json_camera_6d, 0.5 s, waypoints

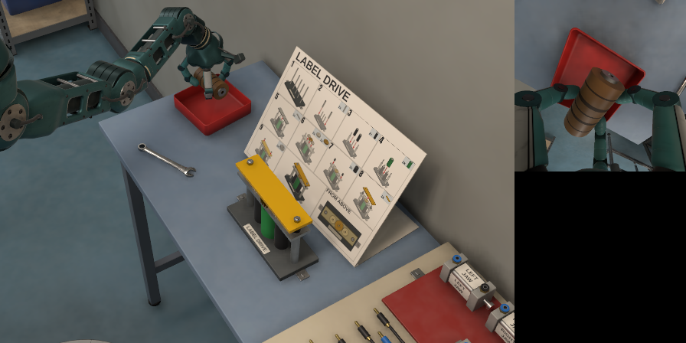R -128 -213 1794, -1 68 74, -79 45 -42, 51, tips 0 -41 145, 26 15 140, -26 15 140. Base. Camera 1263, 1 -68 -74
{"arm": {"position": [-0.128, -0.213, 1.794], "rotation": [0.619, 0.583, -0.527, -0.786, 0.451, -0.424], "gripper": 0.051, "thumb": [0.000, -0.041, 0.145], "index": [0.026, 0.015, 0.140], "middle": [-0.026, 0.015, 0.140]}, "base": [0.000, 0.000, 0.000]}

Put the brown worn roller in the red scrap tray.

{"arm": {"position": [-0.128, -0.184, 1.827], "rotation": [0.619, 0.583, -0.527, -0.786, 0.452, -0.422], "gripper": 0.036, "thumb": [0.000, -0.023, 0.139], "index": [0.016, 0.009, 0.135], "middle": [-0.016, 0.009, 0.136]}, "base": [0.000, 0.000, 0.000]}
